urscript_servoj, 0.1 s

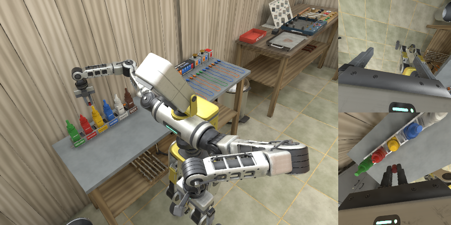R joints 55 112 -51 86 102 -97 89, 237 -625 269, 0 0 -100, -94 35 0, 14. L joints 3 122 22 119 130 -94 35, 302 317 361, 0 0 -100, 0 -100 0, 110. Torso joints 480. Base. Camera 558 568 1095, -47 -60 -65, -74 67 -9
servoj([0.9545, 1.9537, -0.8887, 1.4966, 1.7809, -1.6874, 1.5594]) # right
rq_move(222) # right
servoj([0.0517, 2.1287, 0.3779, 2.0717, 2.2631, -1.6334, 0.6184]) # left
rq_move(0) # left
set_torso([0.480])
set_base([0.000, 0.000, 0.0000])

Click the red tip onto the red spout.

servoj([0.9000, 1.8130, -0.7453, 1.3484, 1.6807, -1.7696, 1.3548]) # right
rq_move(255) # right
servoj([0.0493, 2.1309, 0.3792, 2.0708, 2.2639, -1.6322, 0.6183]) # left
set_base([0.000, 0.000, 0.0001])
